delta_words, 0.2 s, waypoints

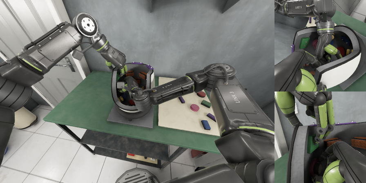R -94 342 417, -68 60 42, 25 -35 90, 23, tips 14 21 124, 15 73 125, 7 45 63, -10 43 56, -22 41 51. L -103 254 416, -12 91 40, -95 -22 23, 26, tips 8 -20 123, 21 -61 125, 6 -61 125, -10 -43 56, -22 -41 51. Base. Camera 502, 0 68 73, 100 0 0

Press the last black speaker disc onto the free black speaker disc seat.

R right 4 near 1 open 3t501498500i500502500m500498510r500498506l501498506 L right 2 down 2 tipaway 0 close 14t511445471i499526488m499525485r500501500l501501501 B500500500
